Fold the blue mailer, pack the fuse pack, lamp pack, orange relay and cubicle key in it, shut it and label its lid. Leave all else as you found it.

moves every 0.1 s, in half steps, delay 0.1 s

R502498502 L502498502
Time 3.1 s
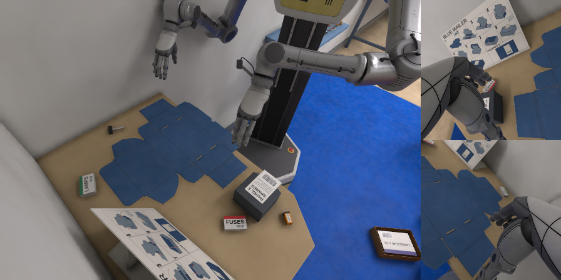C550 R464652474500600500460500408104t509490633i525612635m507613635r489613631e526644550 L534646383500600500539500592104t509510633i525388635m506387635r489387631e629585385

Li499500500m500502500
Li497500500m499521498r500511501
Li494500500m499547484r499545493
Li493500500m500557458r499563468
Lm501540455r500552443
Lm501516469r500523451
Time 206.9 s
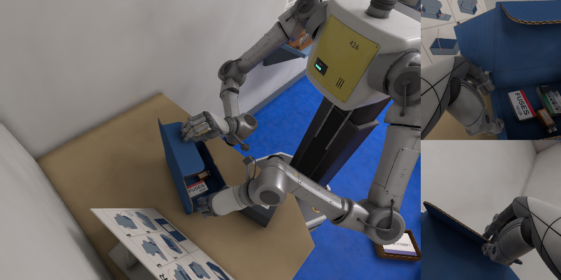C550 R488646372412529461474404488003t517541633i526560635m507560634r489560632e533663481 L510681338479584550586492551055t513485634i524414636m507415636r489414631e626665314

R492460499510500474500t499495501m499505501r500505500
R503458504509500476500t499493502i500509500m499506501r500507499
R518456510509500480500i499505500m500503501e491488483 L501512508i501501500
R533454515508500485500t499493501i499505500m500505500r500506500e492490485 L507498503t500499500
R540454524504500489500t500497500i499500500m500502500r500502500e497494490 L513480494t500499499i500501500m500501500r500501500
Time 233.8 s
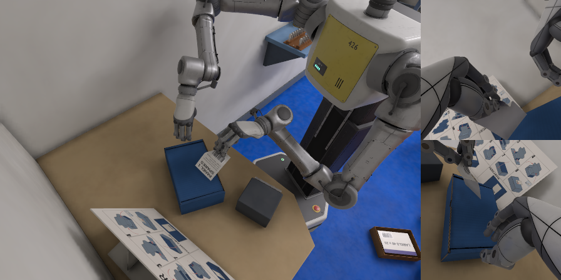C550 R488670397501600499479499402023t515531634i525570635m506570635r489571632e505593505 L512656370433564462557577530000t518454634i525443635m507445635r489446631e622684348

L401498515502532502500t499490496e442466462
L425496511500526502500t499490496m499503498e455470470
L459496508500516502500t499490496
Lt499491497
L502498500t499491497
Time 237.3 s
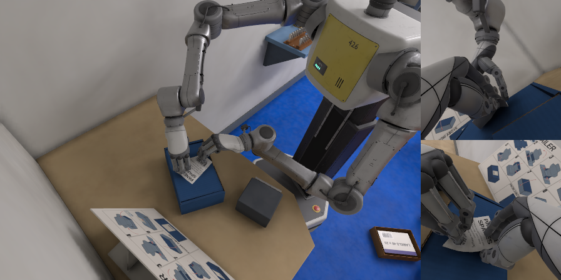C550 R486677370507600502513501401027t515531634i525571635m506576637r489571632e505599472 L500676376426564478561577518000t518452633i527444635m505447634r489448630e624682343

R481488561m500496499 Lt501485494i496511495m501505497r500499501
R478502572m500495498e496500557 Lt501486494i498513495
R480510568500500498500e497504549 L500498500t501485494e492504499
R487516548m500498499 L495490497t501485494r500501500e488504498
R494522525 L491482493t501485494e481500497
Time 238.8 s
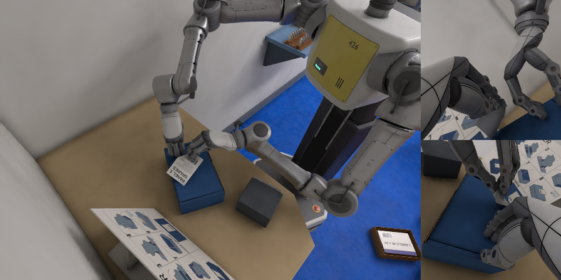C550 R480680387507600501513500401023t515531634i525570635m507570635r489571632e503599486 L492664369426564478561577518000t518452633i526444636m506447634r489450630e615678339

Lt501485494
Rt500499501m500501501 L502498502t501485494
L502496500t501485494
L500486498500502500500t501485494
R502508502 L498476498500506500500t501485494i496513494
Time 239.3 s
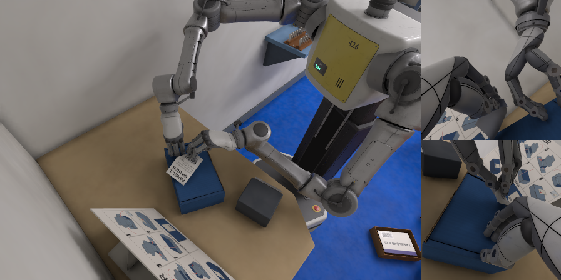C550 R480680387507600501513500401023t515531634i525570635m507570635r489571632e503599487 L492664369426564478561577518000t518452633i526444636m506447634r489450630e614678339

R503498504 L500470500500514500500t501485494
R501484508 L505468505500522500500t502485494e499472450
R496466517 L505472509500530500500t502485494e503466441
R492450525t500500499 L508478515500534500500t502485494e506466445
R492450529t500501499m500500499 L508490515500532500500t502482493i498515494e511472452
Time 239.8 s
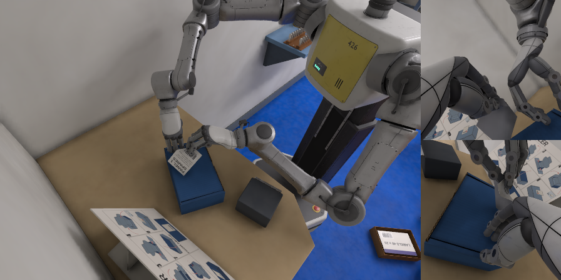C550 R479676390507600502513501401025t515530635i525570635m507571636r489571632e503597489 L491657371424564491564577507000t518452634i524443636m506447634r489450630e614673330

R490458530 L506502513500528500500t502480491i497516492m500506496e510476460
R493472519 L503512508502522500500t502482492i497515493
R496484513 L503518506502514500500t502480491i497516492
R501492506 L507524505500508500500t502482492i499517493m499505497
L513530504t501484494i499516494m499504498
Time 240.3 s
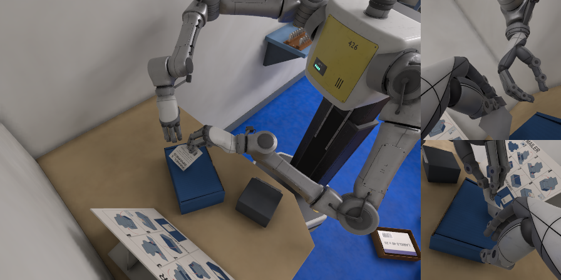C550 R477668395507600501513500401024t515531634i525570635m507571635r489571632e503592495 L492659374424564507564577494000t518453634i522442636m507448633r489450630e617668321

L519534505t501485494i501516494m499502499
L525536508t501484494
L528540510t501484494m500502499
L526542510t501484494i496513494m500503499e534528527
L522544509t501485494e533526530
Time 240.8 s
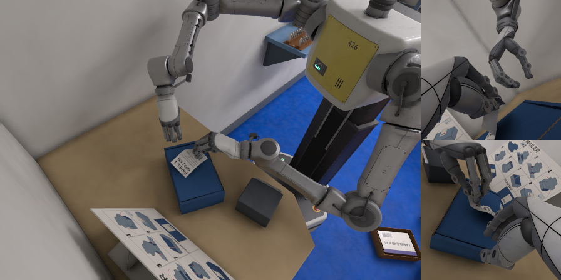C550 R477668395507600501513501401024t515531634i525570635m507571635r489571632e503592495 L498669376424564507564577494000t518452634i526444636m506448633r489450630e624674326

L517542506t501484493e529524530
L511526504t501484494e517514520
L506512501t501485494i496516493m500504498e505506507
Lt501486494m500503499e498500500
Lt501485494
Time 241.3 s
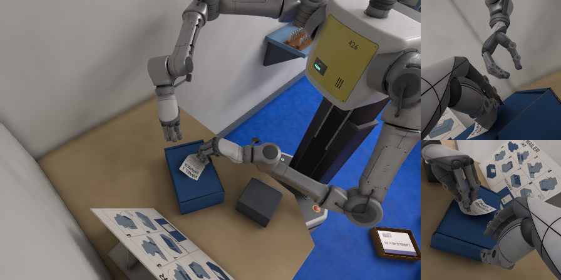C550 R477668395507600501513500401024t515531634i525570635m507571635r489571632e503592495 L501676377424564507564577493000t518452634i524442636m506449633r489450630e631678331

Lt501485494m500502499
Lt501485494m500501499
L502496502t501485494
L502496502t501485494
R502498500 Lt501485494
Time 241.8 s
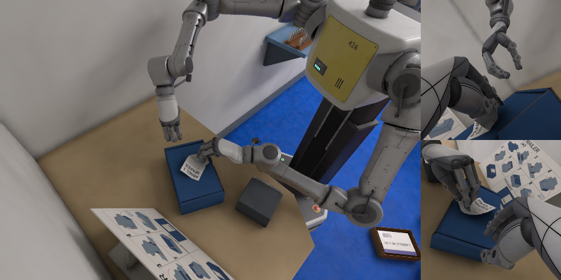C550 R477668395507600501513501401024t515531634i525570635m507571635r489571632e503592495 L501676377424564507564577493000t518452634i524442636m506449633r489450630e631678331

Lt500485494
Lt500485494
Lt500485494
L502492498t500485494
L501480490498504500500t500485494
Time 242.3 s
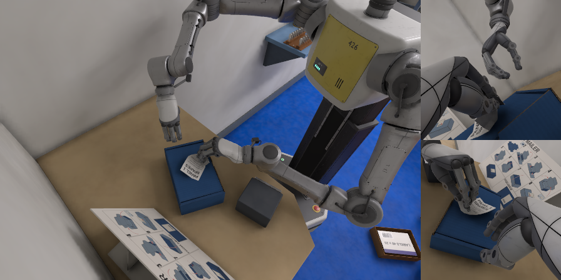C550 R477668395507600501513501401024t515531634i525570635m507571635r489571632e503592495 L501676377424564507564577494000t518452634i524442636m506449633r489450630e631678331

L498466484496510499500t500486494
L495456482492514497500t500486494
L494454485491518495500t500486494
L492456489491522495500t500485494
L491460491491528495500t500484494i498517493
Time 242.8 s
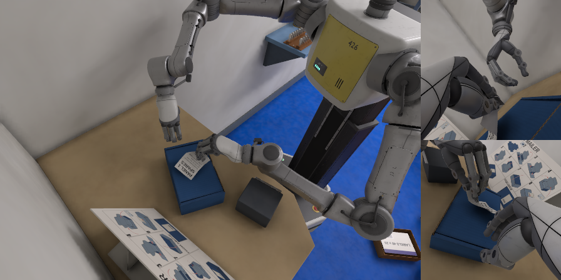C550 R477668395507600501513501401024t515531634i525570635m507571635r489571632e503592495 L499667373426567512564574482000t518452634i524443636m506450633r489450630e625668318

L491462493489530494500t500485494
L493470493489532492500t500483493i497518492
L493478495491532491500t500480491m500503498
L492486497495532491500t501478490i493517492m500504498
L492490497495532491500t501478490
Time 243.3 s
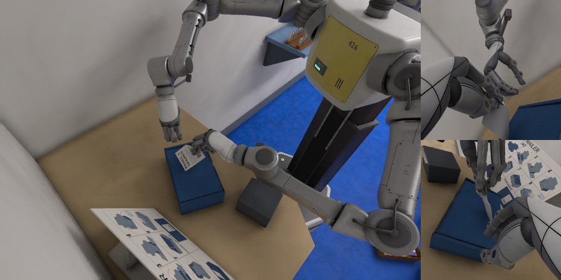C550 R477668395507600502513501401024t515531634i525570635m507571635r489571632e503592495 L497660372436572525561568459000t518451633i529447635m506448634r489450630e616645300

L492492497495532491500t501478490m500506497
L492492499494532489500t501479490i492517491
L492492499494532489500t501479490i492518491
L492492499493530491500t501479490
L492492499495530491500t501479490m499505497
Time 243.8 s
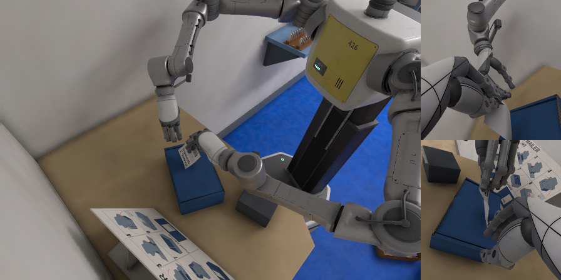C550 R477668395507600502513501401024t515531634i525570635m507571635r489571632e503592495 L495658372451579537551560439000t518451633i527445635m507448634r489450630e606624294

L492492499495528491500t501479490i493519490
L496494501495520493500t502479490e465468509
Lt501482492i494518491m499504498
L502498502t501485494i495516492
Lt501487495i496515493m500503499
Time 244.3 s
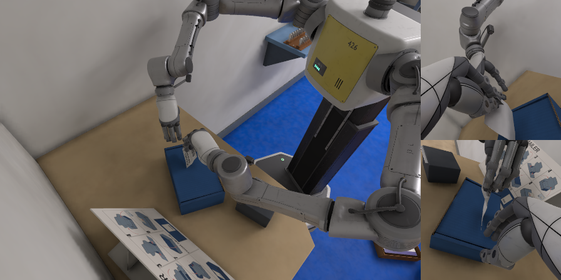C550 R477668395507600501513501401024t515531634i525570635m507571635r489571632e503592495 L494658372462583541543555429000t518451633i525444636m506449633r489450630e598613295

Lt501487495m500501500
L503500504495500505500t501486494i496517492
L505498505482498513500t501486495m500502499
L505498507472498518500t501486495
L507500507471498521500t501484494m500498501
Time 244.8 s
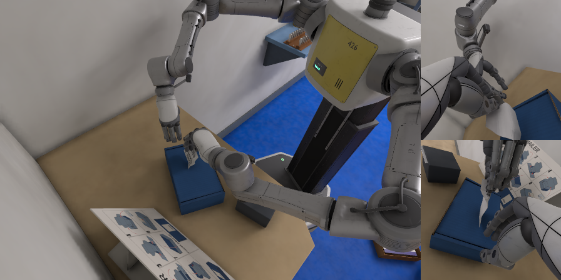C550 R477668395507600502513501401024t515531634i525570635m507571635r489571632e503592495 L494658372457583534541552425000t518452634i518441636m506452632r489450630e598612294

L507506507473496522500t501485494i504518493m500496502
L507512505476496526500t500485494
L507516505478496530500t500486494i500520491
L509518505478496530500t499487495i495518492m501500500
L509518505480496529500t500486494m500503498
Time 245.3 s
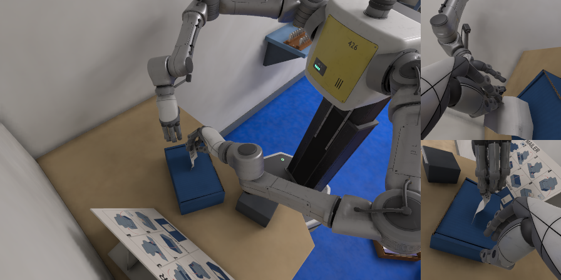C550 R477668395507600501513501401024t515531634i525570635m507571635r489571632e503592495 L494660372437577514533542416000t518451634i529446635m506448635r489450630e600613293

L507514505481498525500t500487494i492512494
L505510503487498518500t500485494i492513494
L502504502t500486495
Lt500486495
Lt500486494i495516492
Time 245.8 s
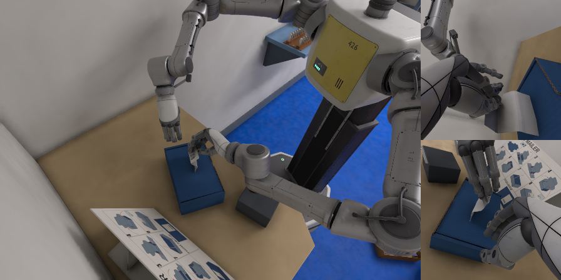C550 R477668395507600501513501401024t515531634i525570635m507571635r489571632e503592495 L495663372426567504528537412000t518452634i526445636m506448634r489450630e604622294

Lt500486494
Lt500486494m500501499
L500494502500500502500t500485494i503518492m501497501
L498478500497500508500t500485494m501496502
L492464499496500515500t500485494i499519491
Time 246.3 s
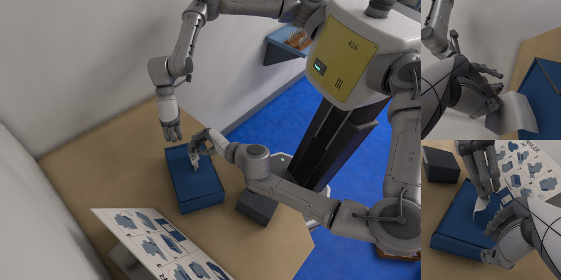C550 R477668395507600501513501401024t515531634i525570635m507571635r489571632e503592495 L495663372425566504528537412000t518452634i527444635m506450633r489450630e604622294

L477468495495500519500t499488495i492514493m500502499
L464484489493500521500t499488495i493517492m499504498
L462498487493500519500t500482493i498520491m500502499
L466502489494500515500t500483493i495516492
L481502495498500510500t501481492i493513494
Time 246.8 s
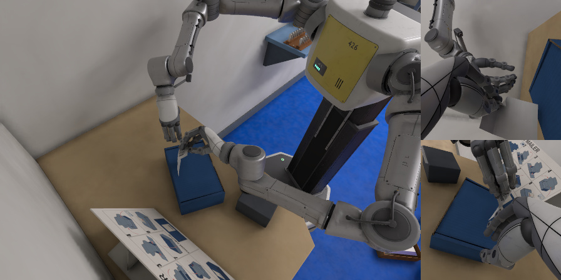C550 R477668395507600501513501401024t515531634i525570635m507571635r489571632e503592495 L487658369416554501522537410000t518453634i528448634m506448634r489450630e605630297

Lt501483493i493512494
L502498502t501484494
Lt501484494m500499500
Lt500484494
Lt500484493
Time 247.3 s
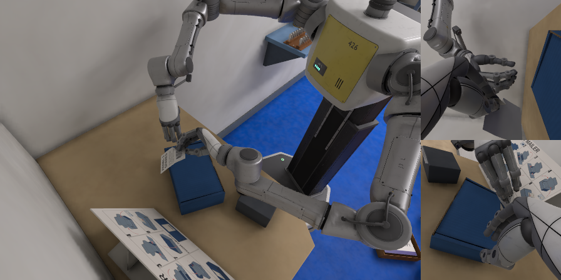C550 R477668395507600501513501401024t515531634i525570635m507571635r489571632e503592495 L485658369414551501520537409000t518454634i522444636m506449633r489450630e605635299

Lt500484493
Lt500484493
Lt500484494
Lt500484494
Lt500484494
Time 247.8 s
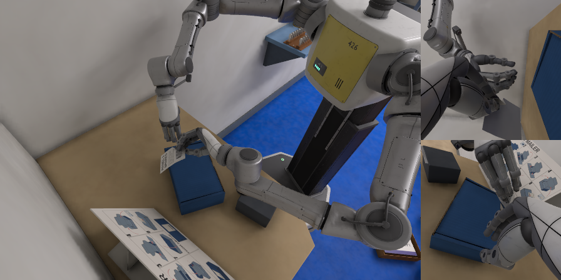C550 R477668395507600501513501401024t515531634i525570635m507571635r489571632e503592495 L485658369414551501521537409000t518454634i522444635m506449633r489450630e605635299

Lt500483494
L509502507500496500500t500483494
L522506513502488500500t500483494
L531510520502482502500t500484493
L536510523502480502500t499484493m500501500
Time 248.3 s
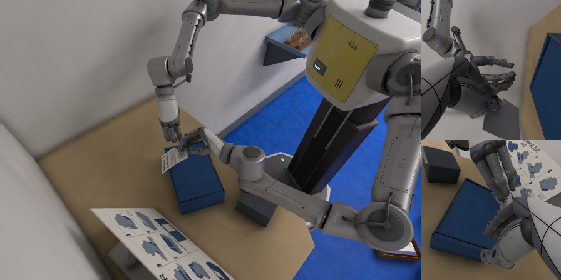C550 R477668395507600501513501401024t515531634i525570635m507571635r489571632e503592495 L487659370414551497526538411000t518453634i522443636m506449633r489450630e606635299

L536512523502482502500t499484493
L536514523502482502500t500481493i498518492
L531520520502486502500t499483493i499517492
L524526515t499484494i496514494e507522509
L520526509500498500500t499485494i493509496m499503498e507520509
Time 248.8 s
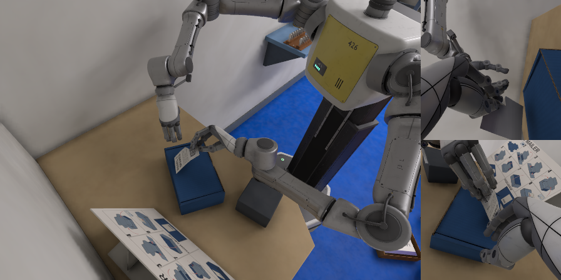C550 R477668395507600501513501401024t515531634i525570635m507571635r489571632e503592495 L496663375415550485538540416000t518453634i529448634m507447635r489450630e608638299

L515522504500500498500t499485494i494510495
L511518504501500494500t499485494i496514493m500502499
L511520504503500492500t499485494
L513520506503500492500t499485494i497516493
L513520504502500490500t499484494
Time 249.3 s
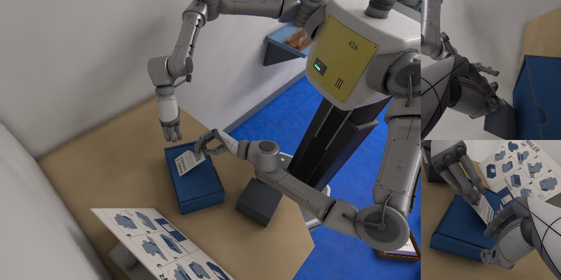C550 R477668395507600501513501401024t515531634i525570635m507571635r489571632e503592495 L499670376417554486540539417000t518454634i521443635m506449633r489450630e610640300

L513518504504500489500t499484494m500499501
L510516502504500489500t499483493i501518492m500498501
L507512503503500492500t499483493
Lt499483493
L502500502500500498500t499483493i501517492
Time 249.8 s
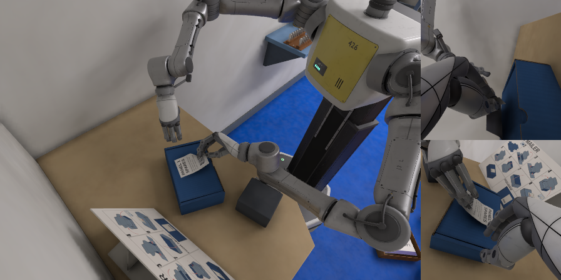C550 R477668395507600501513501401024t515531634i525570635m507571635r489571632e503592495 L501675376422561487543538418000t518454634i520443636m506450633r489450630e609639299

Lt498483493
L502496502t498483494i500516493
Lt498484494
R508498487 Lt498484494i497514494
R520500459 Lt498485494m500501500
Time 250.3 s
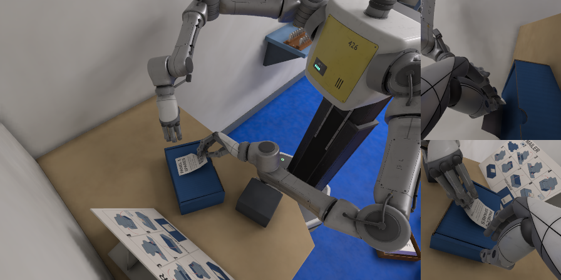C550 R477668395507600501513501401024t515531634i525570635m507571635r489571632e503592495 L501675376422561487543538418000t518453634i525444635m506448634r489450630e609638299

R531500433 Lt498485494
R537500420e500502431 Lt498485494i498516493
R537504420498498502500e503504427 Lt498485494
R537510420e506510428 Lt497485494
R529522437 Lt497485494
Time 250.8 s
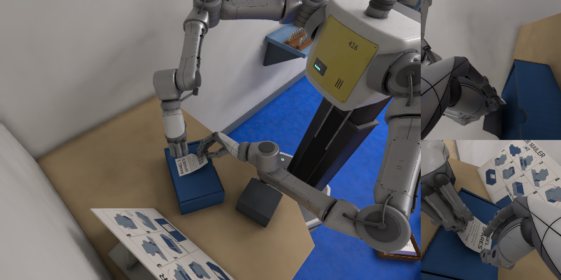C550 R484669376507600501513500401024t515531634i525570635m507571635r489571632e503592481 L501674376422561487543538418000t518453634i524444636m506449634r489450630e609638299

R517540465 Lt497485494
R508544489 Lt497485494
R504538501 Lt497485494
R503526504 Lt497485494
R503518504 Lt497485494
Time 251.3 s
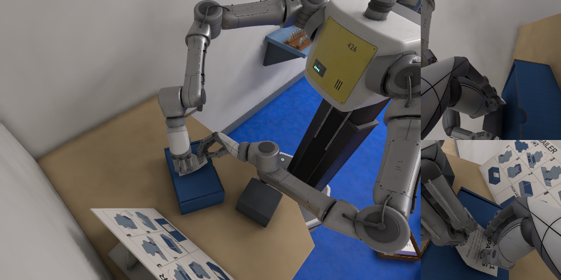C550 R487678369507600501513500401024t515531634i525570635m507571635r489571632e504599472 L501675376422561487543538418000t518453634i524444636m506449634r489450630e608638299

R503514504 Lt497485494
R503512504 Lt497485494
R501512504 Lt497485494
Rm500501501 Lt497484494i498515494
Ri500502501m500501502 Lt497484494
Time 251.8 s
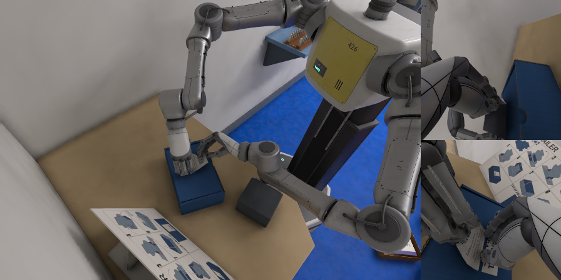C550 R487680369506600500513499401022t515531634i525569635m507570634r489571632e505601472 L501674376422561487543538418000t518453634i524444636m506449634r489450630e608638299

Lt497484494
Lt497484494i495511495m500501500
Rt500500501i501503501 Lt499492497i497505498
Rm499503503 Lt500501500i500499500m500500499
Lm500499500r500499500
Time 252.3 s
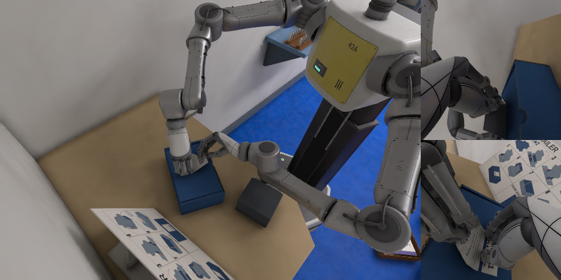C550 R487680369506600500513499401022t515531634i524570636m507569634r489571632e505601472 L501674376422561487543538418000t518453634i527445636m506449634r489450630e608639299

Rt500499500 Lt500501500
Lt500501500i500500499m500498501r500498500
Rm500504502 Lt500502500i500499499m500498500r500498500
Ri501503500 Lt499506500i500495500m500493500r500494500
Rm500505503 Lt498511500i499492500m500486501r500491500
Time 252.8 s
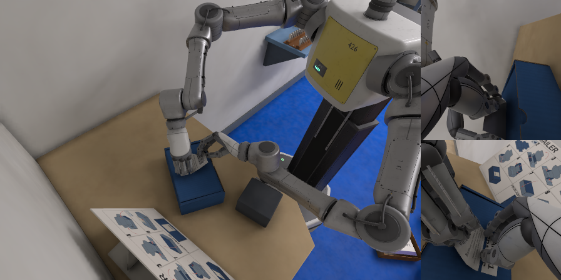C550 R487680369506600500514499401023t515531634i525570636m506569635r489571632e505601472 L501675377422561487543538418000t518454634i528443635m506447634r489448630e608639299

Lt497516500i498489500m500484501r500486502
Rm500505503 Lt497520500i499490500m500487501r500490501
Rt500498500 Lt497520499i498493500m500494500r500489501
Ri500499499 Lt497517500
Rm500505502 L500500498
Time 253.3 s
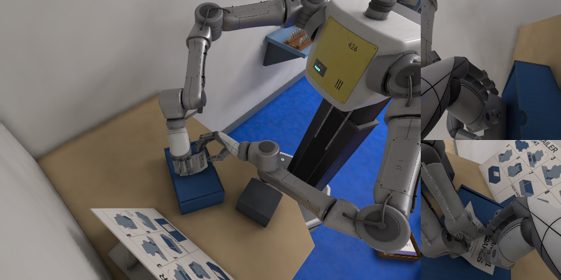C550 R487680369506600500513499401024t516532634i525573636m506570635r489571632e505601472 L501674377422561487543538418027t515471632i526429635m506429635r489431631e608638299

Rt499497501i500498500
Rt500498500i499501500m500503501 Lt499504501
Rt500504499i499499500m500499500 Lt499502501
Rt500508498i499496499m500498500 Lt500501502
Rt501510498i500495499m500497500 Lt500500502
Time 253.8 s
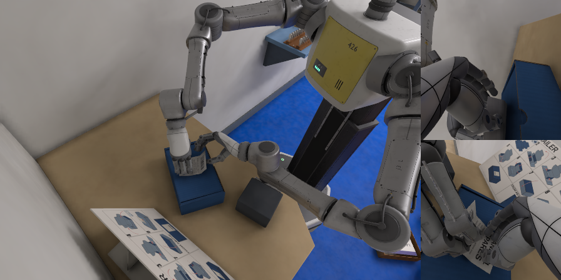C550 R487680369506600500513499401023t515532633i525571635m506571635r489571632e505601472 L501674377422561487543538418033t514477633i525428635m506429635r489428631e608639299

Rt501511498i500495499m500496500 Lt500499501
Rt500506499i500498500m500497500 Lt500498501
R503510508t499500500m500499501 Lt500498500
Rt498489502i500504501m500503502 Lt500497500
Lt500501500i500497500m500497500r500496500
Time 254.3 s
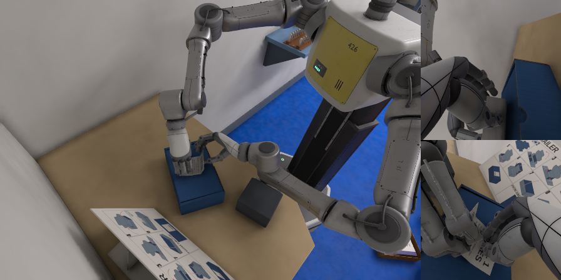C550 R487680368506600500514499401010t517541632i524566634m506568633r489571632e505601472 L501675376422561487543538418030t514475635i525428635m506429635r489428631e608638299

Rt498488503m501504503 L501496504
Rt498489503i501503501 L505494505t500502500i500496501m500496501r500496500
Rt498488503 L511494506i500497500m500497500
Rt498489502i500501500 L522496511
Rt498489502m500504502 L532496513t500500499
